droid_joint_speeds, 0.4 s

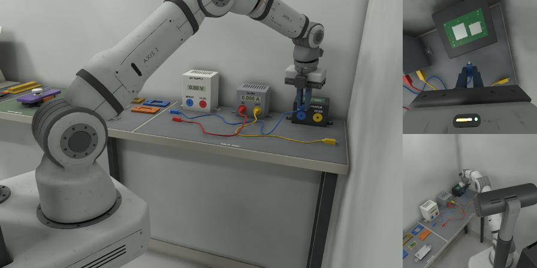R joints 7 47 65 5 57 -22, 775 -71 82, 20 5 -98, 22 -98 0, 12. Torso joints 412. Base. Camera -165 -600 399, 63 67 -38, 73 -68 1

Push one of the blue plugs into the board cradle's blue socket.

[0.01, 0.07, -0.06, 0.09, 0.04, -0.48, 1.00, 0.000, 0.000, 0.000, 0.000]
